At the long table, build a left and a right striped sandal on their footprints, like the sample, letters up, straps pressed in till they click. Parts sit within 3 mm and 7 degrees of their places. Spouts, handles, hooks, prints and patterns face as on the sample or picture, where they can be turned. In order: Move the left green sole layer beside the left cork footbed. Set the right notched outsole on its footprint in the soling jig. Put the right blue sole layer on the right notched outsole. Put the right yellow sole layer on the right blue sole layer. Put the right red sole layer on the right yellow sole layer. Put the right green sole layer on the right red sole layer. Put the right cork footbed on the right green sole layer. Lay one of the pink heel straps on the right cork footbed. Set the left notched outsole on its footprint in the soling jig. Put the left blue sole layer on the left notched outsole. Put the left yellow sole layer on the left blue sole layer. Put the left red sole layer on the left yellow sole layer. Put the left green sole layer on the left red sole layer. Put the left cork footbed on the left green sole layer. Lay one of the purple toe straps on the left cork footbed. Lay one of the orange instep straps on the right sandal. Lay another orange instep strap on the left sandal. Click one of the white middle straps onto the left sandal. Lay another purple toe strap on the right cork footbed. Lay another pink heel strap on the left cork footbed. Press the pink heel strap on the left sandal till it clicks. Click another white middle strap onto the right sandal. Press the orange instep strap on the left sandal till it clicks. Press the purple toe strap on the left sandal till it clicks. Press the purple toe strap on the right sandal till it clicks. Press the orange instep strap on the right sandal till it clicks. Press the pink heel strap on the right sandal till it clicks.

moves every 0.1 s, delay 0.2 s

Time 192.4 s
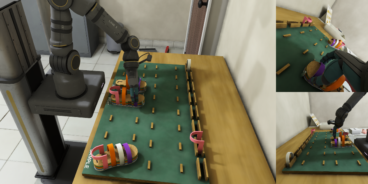C538 R500648435514599498493499400051t513508604i517571605m504572605e432553456

Rt500499500i500501500m500501500
Rt500498500i500502500m500502500
Rt500498500i500503500m500503500
Rt500497500i500503500m500503500
Rt500495500i500505500m500504500
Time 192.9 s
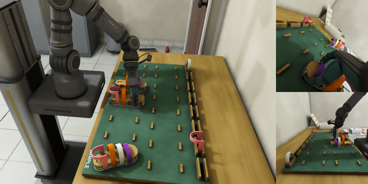C538 R500648435514599498493499400053t513507604i517572605m504573605e432553456

hold
hold
hold
hold
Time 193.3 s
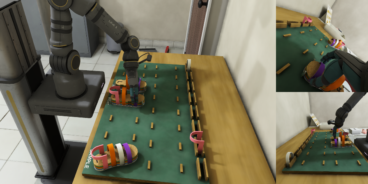C538 R500648435514599498493499400063t513502604i518577605m504577605e432553456

R500497499
R501493499
R504487496
R508482491
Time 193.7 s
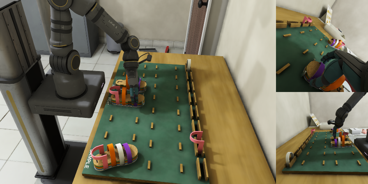C538 R500648435514599498493499400063t513501604i518577605m504577605e432553456

R517483481
R527485470e513502532
R537489459e529508554
R545490452499500499500
